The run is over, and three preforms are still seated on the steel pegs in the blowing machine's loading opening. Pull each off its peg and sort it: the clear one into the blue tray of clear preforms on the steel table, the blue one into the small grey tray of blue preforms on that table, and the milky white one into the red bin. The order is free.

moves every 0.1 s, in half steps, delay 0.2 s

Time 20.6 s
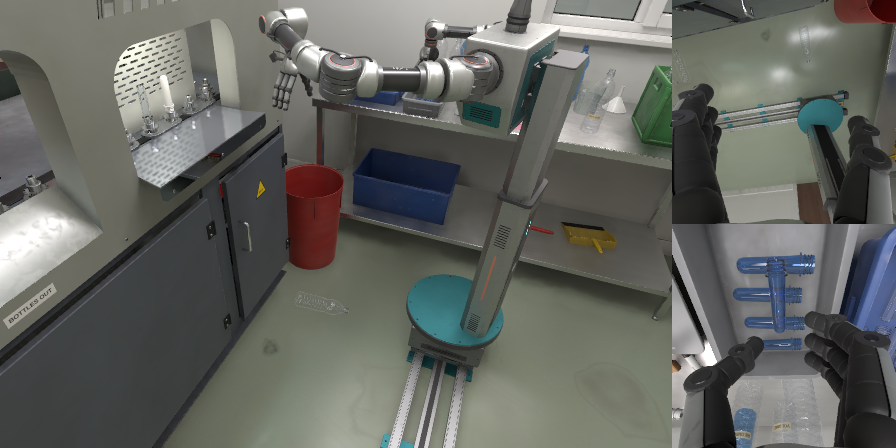C537 R615664788503599513403500524046t500468645i523531647m500531647r477531647e691609744 L471632598500600500559500581126t500576645i523426647m500426647r477426647e506591525

R440442475546466494500
R440442475544464498500
R442442475544466500500
R442442477545466504500
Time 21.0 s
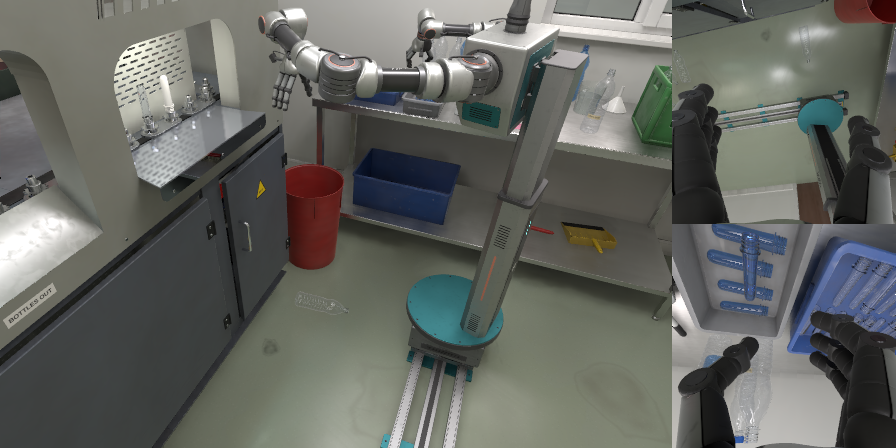C537 R601650783499589546400499499052t500465645i523534647m500534647r477534647e687608745 L471632598500600500559500581126t500576645i523426647m500426647r477426647e506591525

R442444477545466506500
R442444479543466510500
R442446479543466512500
R444446479541466514500
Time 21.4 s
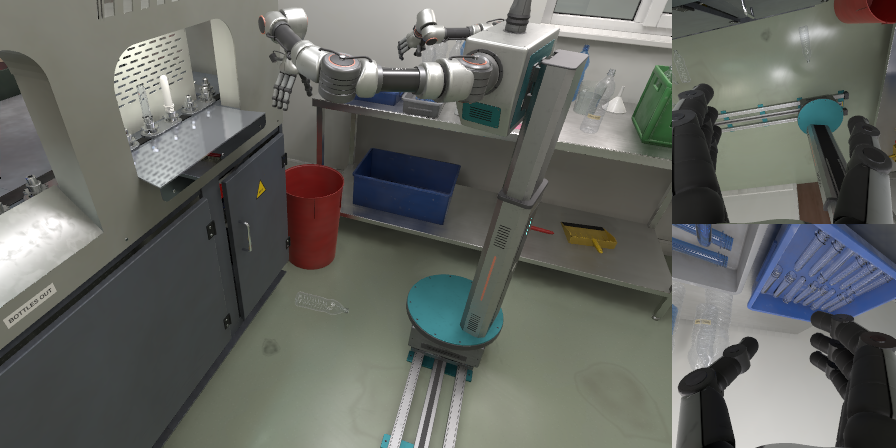C537 R588637779480569570404499474052t500465645i523534647m500534647r477534647e684608745 L471632598500600500559500581126t500576645i523426647m500426647r477426647e506591525

R444446481540466519500
R446448483538468521500
R459460488530474517500
R471474492521480512500
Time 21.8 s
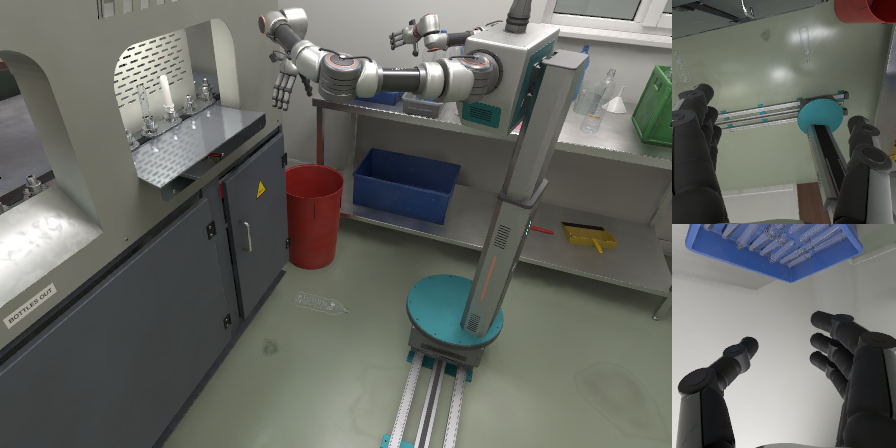C537 R576624774455542579413499451052t500465645i523534647m500534647r477534647e684610745 L471632598500600500559500581126t500576645i523426647m500426647r477426647e506591525

R486488497
R496498498504496502500
hold
hold
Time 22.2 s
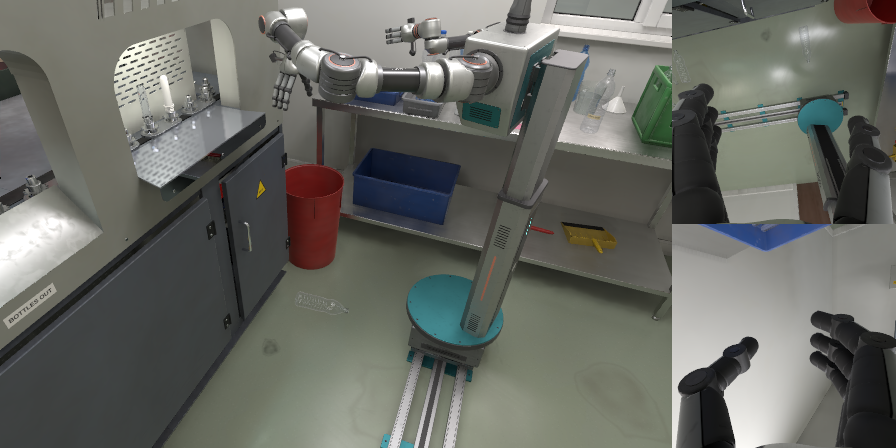C537 R571620773446531578418500443052t500465645i523534647m500534647r477534647e685611745 L471632598500600500559500581126t500576645i523426647m500426647r477426647e506591525

R500500502
hold
R500500502
R500500504
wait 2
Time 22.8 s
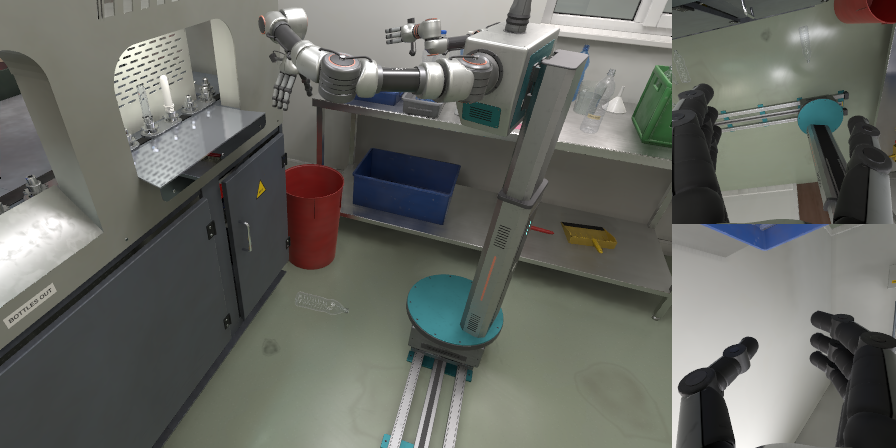C537 R571620773446531578418500443052t500465645i523534647m500534647r477534647e686611745 L471632598500600500559500581126t500576645i523426647m500426647r477426647e506591525

hold
B500501502
B499506509
B497512520
B495518531
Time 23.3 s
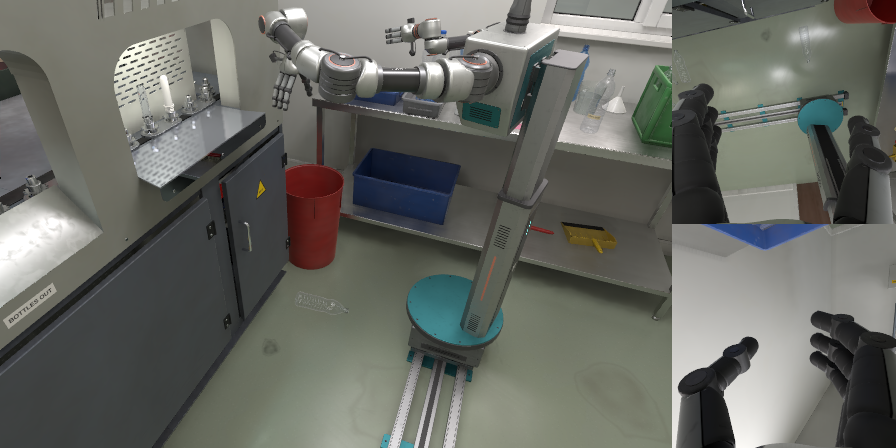C537 R570620773445531578418500442052t500465645i523534647m500534647r477534647e684611744 L471632597500600500559500581126t500576645i523426647m500426647r477426647e506591522

B494525540
B493531549
B493537557
B495541564
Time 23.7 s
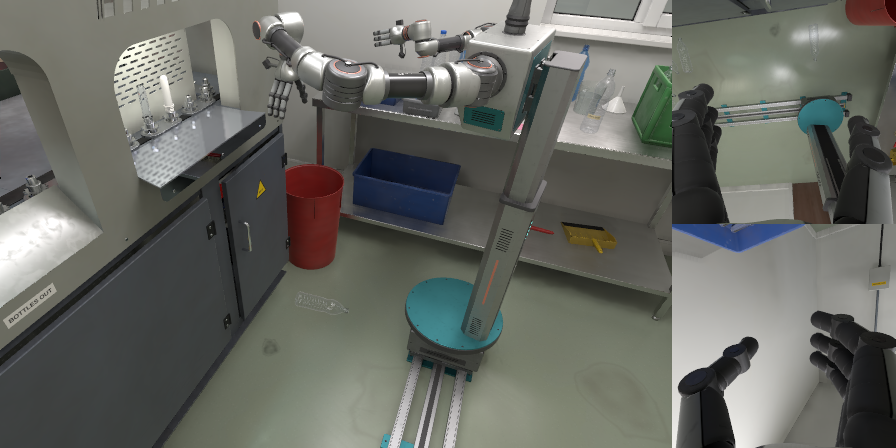C537 R549620756438531572425500434052t500465645i523534647m500534647r477534647e662611737 L468632571500600500550500587126t500576645i523426647m500426647r477426647e511591496

B496546569
B498549574
B501552577
B504553579
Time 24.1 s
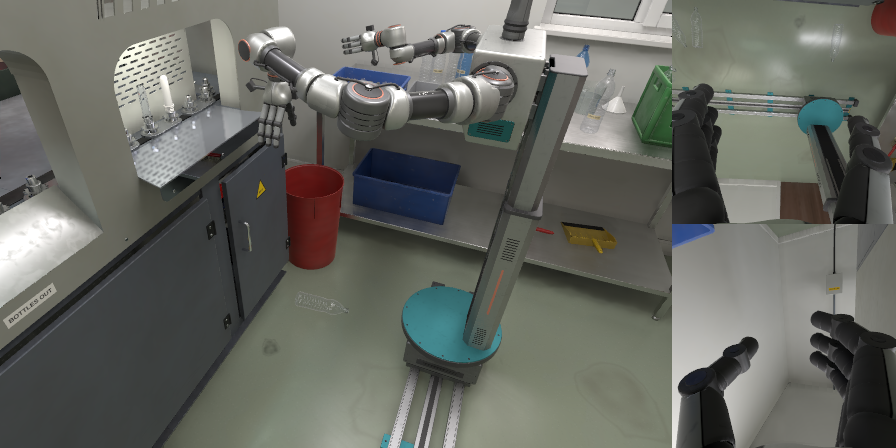C537 R509620716425531558439500421052t500465645i523534647m500534647r477534647e621611719 L466632518500600500532500595126t500576645i523426647m500426647r477426647e524591452

B507553579
B510552578
B512549575
B514545571
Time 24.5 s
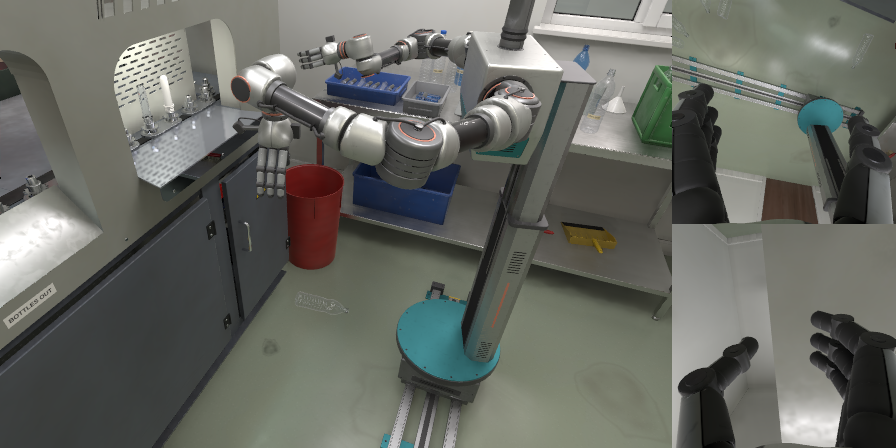C537 R468620658413531538460500408052t500465645i523534647m500534647r477534647e575611688 L474632455500600500508500600126t500576645i523426647m500426647r477426647e545591406

B516540566
B516535560
B515529552
B514524543
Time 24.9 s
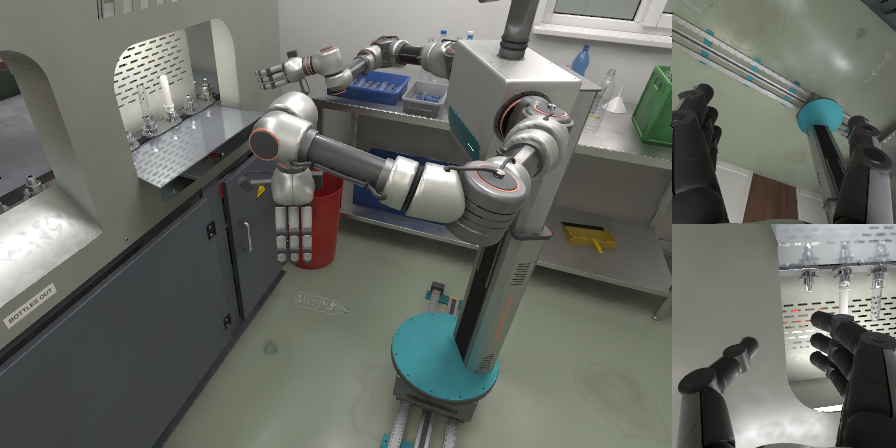C537 R440620601407531519480500402052t500465645i523534647m500534647r477534647e539611656 L488632405500600500487500599126t500576645i523426647m500426647r477426647e567591374

B511518534
B508512524
B505507514
hold
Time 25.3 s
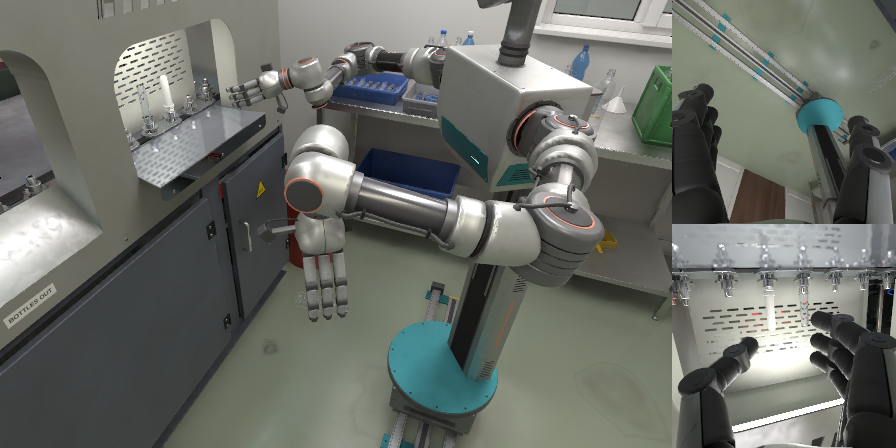C537 R428620568405531508492500400052t500465645i523534647m500534647r477534647e521611637 L500632379500600500475500597126t500576645i523426647m500426647r477426647e580591359

hold
hold
hold
hold
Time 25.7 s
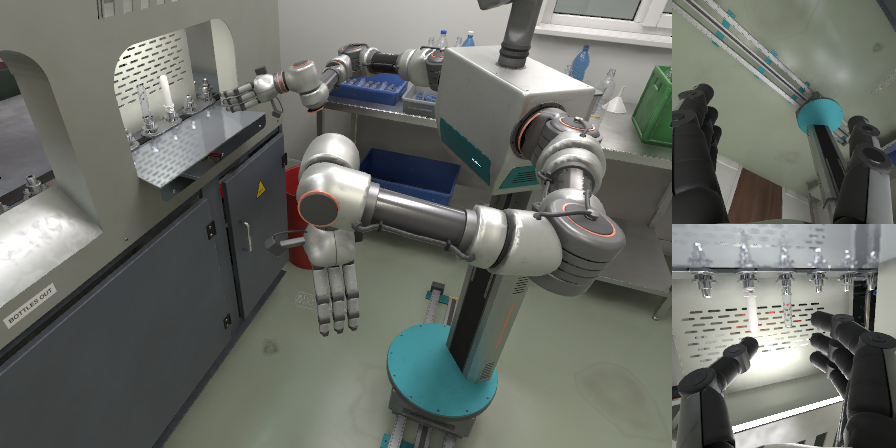C537 R426620565405531506494500400052t500465645i523534647m500534647r477534647e520611636 L501632377500600500473500596126t500576645i523426647m500426647r477426647e581591358

hold
hold
hold
hold
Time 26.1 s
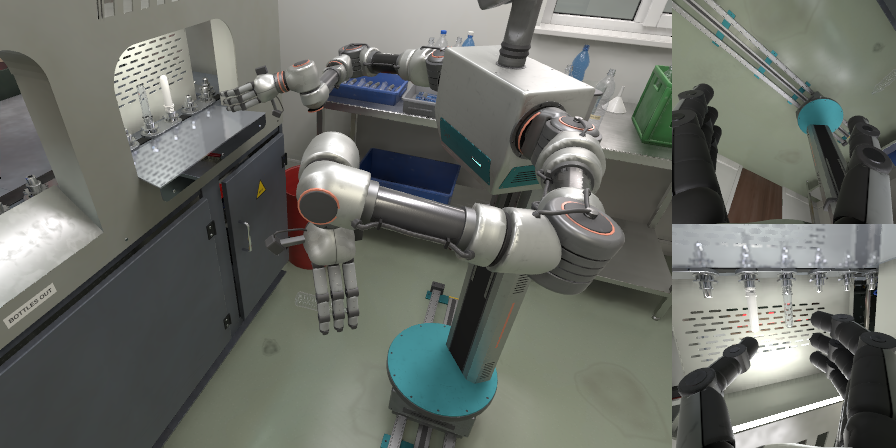C537 R426620564405531506494500400052t500465645i523534647m500534647r477534647e520611636 L501632376500600500473500596126t500576645i523426647m500426647r477426647e581591358

R478502502500500504500
R454504500501500510500
R428508498501500514500
R412510502502500518500
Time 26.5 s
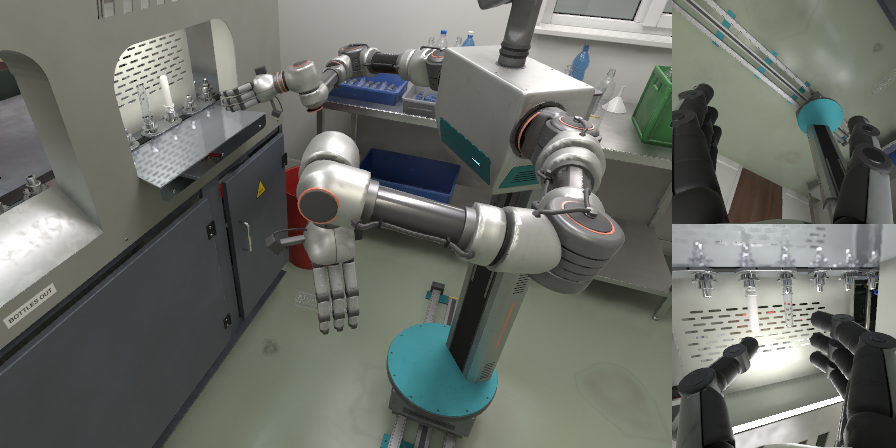C537 R423620565404529506494500400052t500465645i523534647m500534647r477534647e519612634 L502632377500600500473500596126t500576645i523426647m500426647r477426647e581591358

R404508502502500520500
R404508502502498520500e470518458
R404508502500498520500e470518454
R406508502500498520500t500503500i500497500m500497500r500497500e467522447
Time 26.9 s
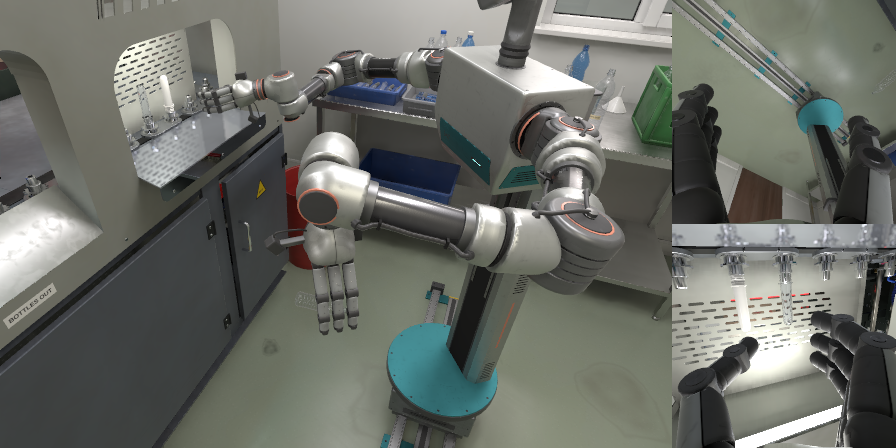C537 R404622565402516506494500400052t500465645i523534647m500534647r477534647e513617626 L501632377500600500473500596126t500576645i523426647m500426647r477426647e581591358

R410510502501500516500t500505500i500495500m500494500r500495500e467520443
R414508502501500512500t500505500i500495500r500495500
R424504503501500510500t500505500i500495500m500495500r500495500
R434504504t500505499i500497499m500497499r500498499
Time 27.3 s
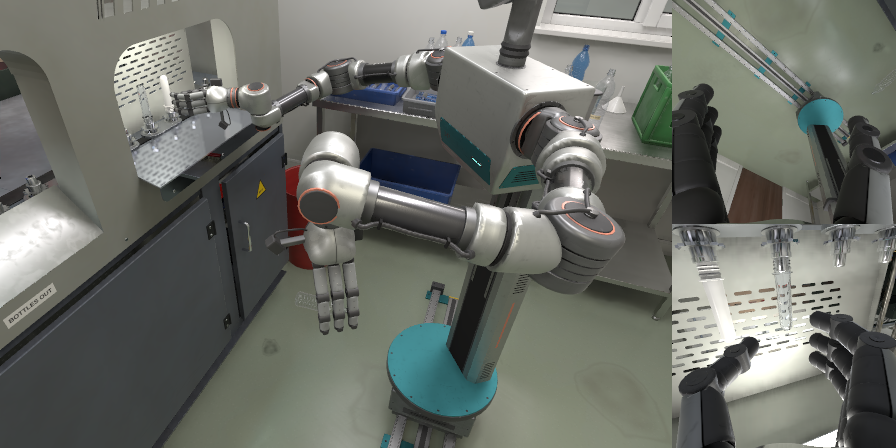C537 R383623565400504506494500400046t500467645i523531647m500531647r477531647e505621613 L501632377500600500473500596126t500576645i523426647m500426647r477426647e581591358

R438502503t500502500i500498500m500498500r500498500
R438502503t500505499i500497499m500497499r500497499
R444502503t500500501i500499500m500499500r500499500
R456502502t500499500
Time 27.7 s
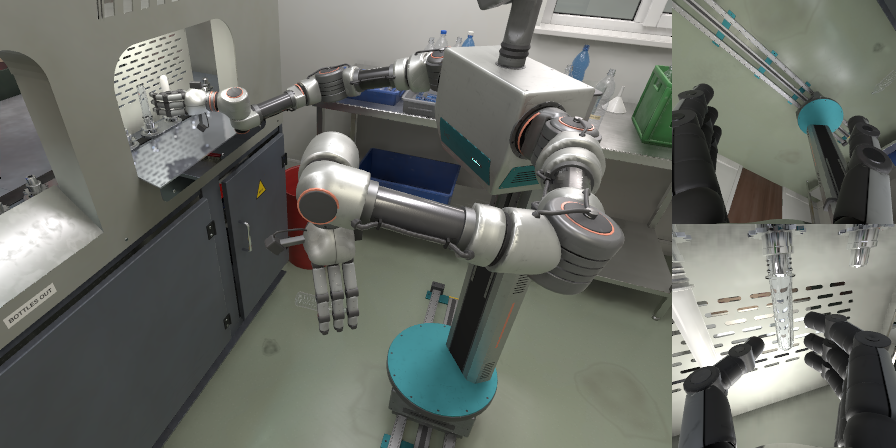C537 R369624566400500506494500400038t500471645i523528647m500527647r477528646e500622600 L501632377500600500473500596126t500576645i523426647m500426647r477426647e581591358

R476502502t500499500m500501500
R492500503
hold
Rt500503500i500498500m500497500r500498500
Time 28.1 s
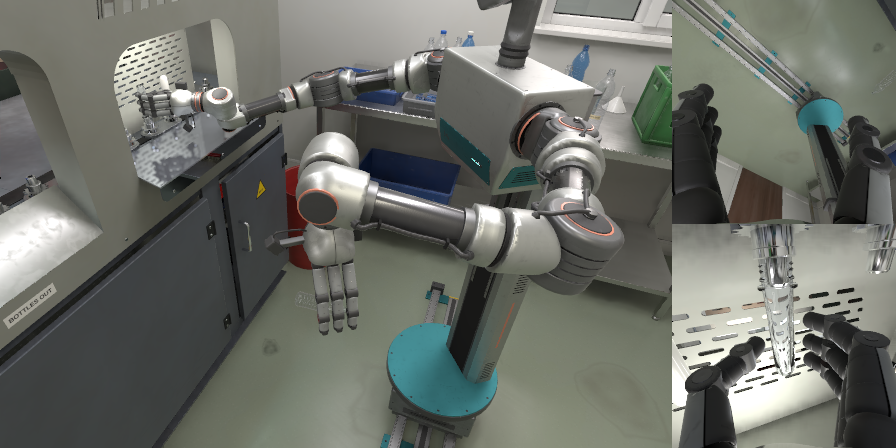C537 R361625566400501506494500400037t500471645i523527646m500527646r477527646e497622592 L501632376500600500473500596126t500576645i523426647m500426647r477426647e581591358

Rt500508500i500492500m500492500r500492500
Rt500512500i500489500m500488500r500489500
Rt500511500i500489500m500489500r500489500
Rt500503499i500499500m500499500r500499500
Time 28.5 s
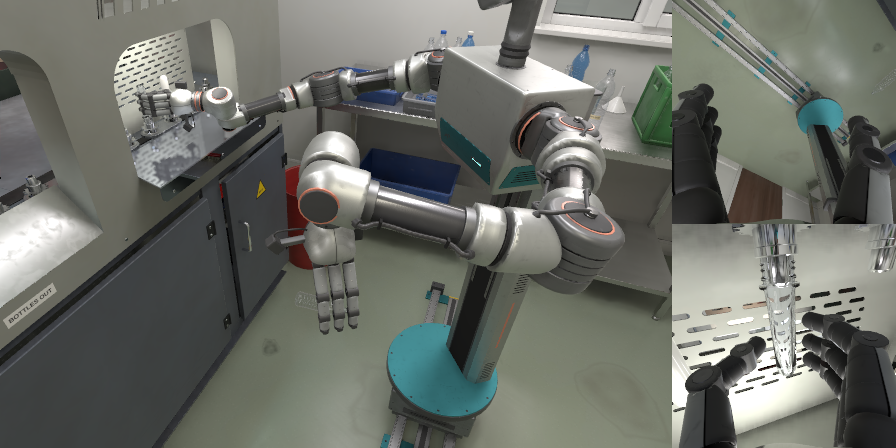C537 R361625566400501506494500400030t500475645i523523646m500523646r477523646e497622592 L501632377500600500473500596126t500576645i523426647m500426647r477426647e581591358

Rt500507497i500497499m500497499r500498499
Rt500513494i500494497m500494497r500496498
Rt500516494i500492497m500491497r500493498
Rt500514495i500492497r500493498
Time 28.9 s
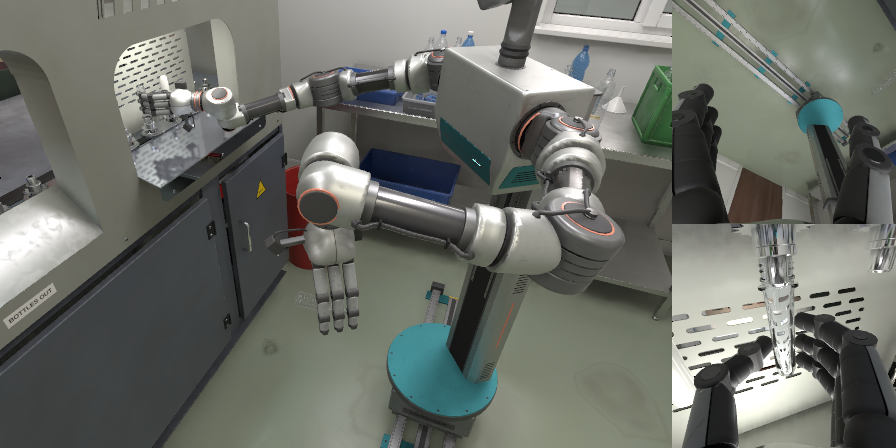C537 R361625566400501506494500400020t500481644i523519647m500518647r477519646e497622592 L501632377500600500473500596126t500576645i523426647m500426647r477426647e581591358

Ri500491497m500491497r500492497
hold
Rt500514494
hold
